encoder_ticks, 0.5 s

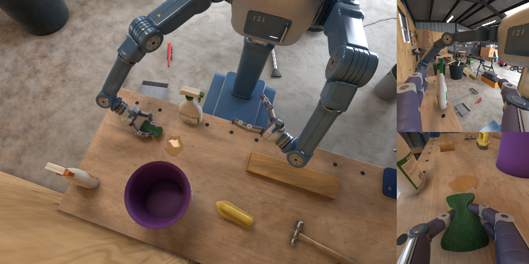R joints 88 33 43 52 -81 -50, 597 -353 26, 15 81 -57, 98 -18 0, 20, tips 0 -18 144, 12 17 145, -12 20 146. L joints 115 2 84 63 -104 -64, 474 34 254, -48 -88 0, -88 48 -1, 126, tips 0 75 145, 12 -74 147, -12 -74 147. Torso joints 830. Camera 898 -25 1059, -33 -11 -94, -32 95 0
3047,2428,2534,2638,1131,1484,20,0,-18,144,12,17,145,-12,20,146,3357,2073,3005,2761,863,1325,126,0,75,145,12,-74,147,-12,-74,147,830

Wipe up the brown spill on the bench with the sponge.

3176,2432,2712,2606,1220,1468,16,0,-19,144,12,18,147,-12,18,146,3358,2074,3006,2760,863,1324,126,0,75,145,12,-74,147,-12,-74,147,830
